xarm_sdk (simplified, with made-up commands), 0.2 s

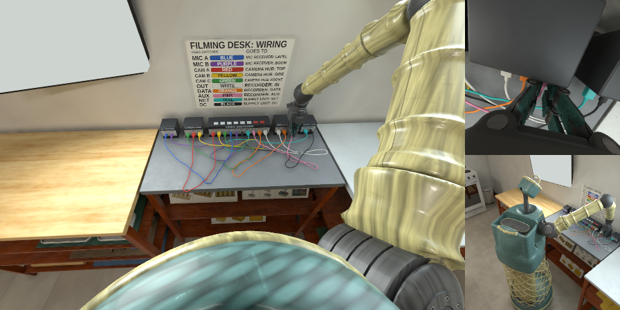R 669 -624 47, -1 0 -100, -36 -93 0, 11. Base. Head -24 49. Camera 122 -33 703, 60 -27 -75, -40 -91 0
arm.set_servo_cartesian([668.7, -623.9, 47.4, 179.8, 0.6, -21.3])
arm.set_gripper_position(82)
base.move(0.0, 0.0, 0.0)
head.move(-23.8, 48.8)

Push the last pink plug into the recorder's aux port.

arm.set_servo_cartesian([667.1, -623.8, 47.6, 179.9, 0.6, -21.3])
arm.set_gripper_position(160)
base.move(-0.1, 0.0, 0.0)
